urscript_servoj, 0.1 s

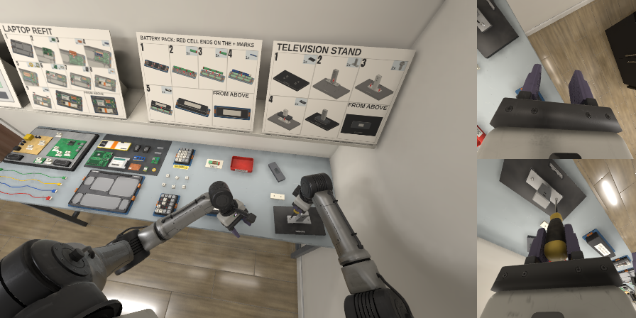R joints 54 1 -69 58 49 -86 -36, 571 25 203, 0 0 -100, -100 5 0, 29. L joints -1 21 -15 111 54 -92 111, 359 155 182, -5 -57 -82, -100 9 0, 50. Torso joints 573. Base. Head 40 56. Camera 214 46 911, 43 36 -83, 64 -77 0
servoj([0.9433, 0.0166, -1.1975, 1.0039, 0.8629, -1.5017, -0.6240]) # right
rq_move(177) # right
servoj([-0.0205, 0.3683, -0.2622, 1.9344, 0.9449, -1.5991, 1.9322]) # left
rq_move(121) # left
set_torso([0.573])
set_base([0.000, 0.000, 0.0000])
set_head([0.6973, 0.9760])

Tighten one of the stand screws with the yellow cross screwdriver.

servoj([0.9781, 0.0294, -1.2715, 1.0085, 0.9286, -1.4711, -1.1267]) # right
rq_move(254) # right
set_base([0.000, 0.000, 0.0001])
set_head([0.6962, 0.9759])
